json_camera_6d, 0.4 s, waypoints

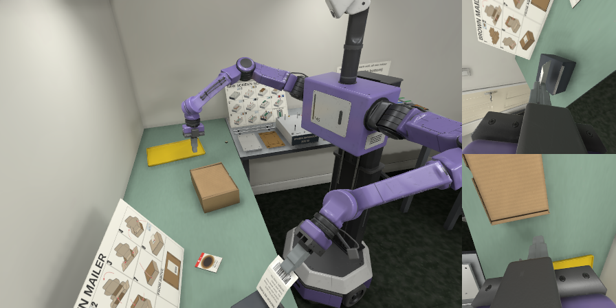R -176 -23 1231, 0 91 42, -94 15 -32, 0. L 142 283 638, -67 74 -3, 55 53 64, 0. Base. Camera 1555, -7 -86 -51
{"right": {"position": [-0.176, -0.023, 1.231], "rotation": [0.348, 0.395, -0.850, -0.937, 0.145, -0.317], "gripper": 0.000}, "left": {"position": [0.142, 0.283, 0.638], "rotation": [-0.491, -0.415, 0.766, 0.554, 0.529, 0.643], "gripper": 0.000}, "base": [0.000, 0.000, 0.000]}

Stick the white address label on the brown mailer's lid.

{"right": {"position": [-0.176, -0.023, 1.231], "rotation": [0.349, 0.395, -0.850, -0.937, 0.145, -0.317], "gripper": 0.000}, "left": {"position": [0.078, 0.199, 0.755], "rotation": [-0.454, -0.426, 0.782, 0.567, 0.539, 0.623], "gripper": 0.000}, "base": [0.000, 0.000, -0.001]}
